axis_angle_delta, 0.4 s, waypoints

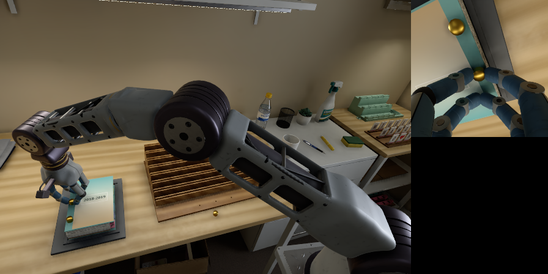R 951 -346 873, -3 -12 -99, 98 -20 -1, 10, tips 18 -13 146, 18 13 147, -18 6 146, -18 -4 146. Base. Camera 693 164 1458, -19 -79 -58, -98 16 10

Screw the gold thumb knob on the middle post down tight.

position: -1.2 0.9 0.1; rotation: -0.01 0.01 -1.00 55.4; gripper: 0.0; thumb: 0.0 1.3 -0.6; index: 0.0 -2.1 -0.9; middle: 0.0 -1.7 -0.9; ring: 0.0 1.8 -0.9
base: 0.0 0.0 0.0
